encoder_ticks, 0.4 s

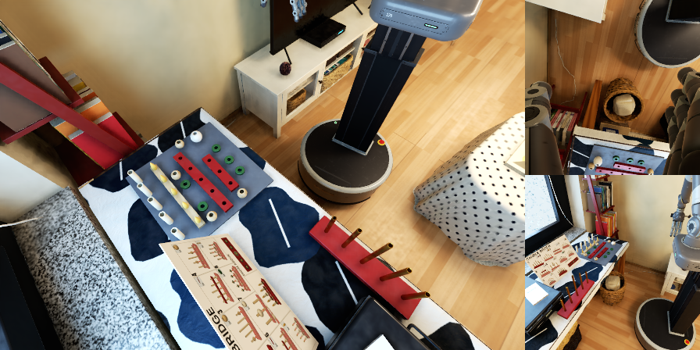R joints 67 30 -23 118 9 42 156, 87 -471 295, 0 0 -100, 0 100 0, 152, tips 0 -92 176, 30 90 178, 0 90 178, -30 90 178. Torso joints 924. Base. Camera 1049 102 831, -39 -31 -87, -56 83 -4
2812,2389,1790,3385,2145,2523,3827,152,0,-92,176,30,90,178,0,90,178,-30,90,178,924,0,0,2048

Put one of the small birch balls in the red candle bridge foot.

2807,2390,1789,3385,2144,2523,3832,152,0,-92,176,30,90,178,0,90,178,-30,90,178,924,92,0,2049
